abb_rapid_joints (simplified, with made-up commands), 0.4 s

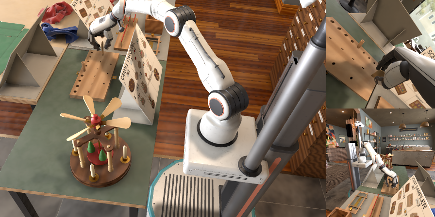R joints 47 57 56 23 52 -94, 676 -520 86, 1 -14 -99, 99 14 -1, 24, tips 21 44 177, 34 89 178, 9 90 178, -14 57 94, -30 56 85. Torso joints 522. Base. Camera 286 770 1059, 1 -68 -74, -99 -10 9
MoveAbsJ [47.3,56.7,56.2,23.4,52.3,-93.5], v10, fine, tool0;
g_MoveTo 23.7;
Set_thumb [21.0,44.1,176.6];
Set_index [33.7,88.7,178.0];
Set_middle [9.4,89.5,178.0];
Set_ring [-14.1,57.1,93.8];
Set_little [-30.4,55.7,84.9];
Set_torso [521.9];
Set_base [0.0,0.0,0.0];

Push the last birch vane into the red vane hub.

g_MoveTo 6.6;
Set_thumb [22.1,55.8,176.1];
Set_index [30.1,83.6,178.0];
Set_middle [7.5,81.4,176.4];
Set_ring [-14.2,57.1,93.8];
Set_little [-29.9,55.6,84.1];
Set_base [0.2,0.0,0.0];
